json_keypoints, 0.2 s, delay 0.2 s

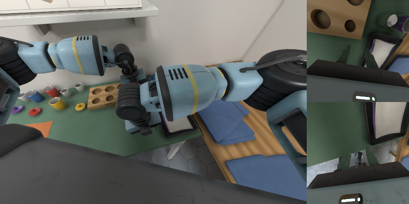R 341 62 92, 9 -18 -98, 44 -87 20, 45. L 543 165 92, 9 -18 -98, 45 -87 20, 43. Base. Head 12 52. Camera 183 15 494, 60 13 -79, 21 -98 0
{"right": {"points": [330.7, 84.5, 209.4, 326.6, 90.7, 85.3, 355.4, 34.1, 98.5]}, "left": {"points": [531.8, 187.2, 209.5, 556.5, 137.9, 98.4, 528.5, 192.7, 85.7]}, "base": [0.0, 0.0, 0.000], "head": [0.210, 0.909]}

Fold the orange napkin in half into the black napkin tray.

{"right": {"points": [311.1, 115.8, 191.0, 299.8, 138.9, 68.8, 330.2, 76.8, 73.9]}, "left": {"points": [513.5, 214.8, 190.9, 532.7, 175.0, 73.9, 501.8, 238.0, 68.6]}, "base": [0.0, 0.1, 0.000], "head": [0.208, 0.909]}
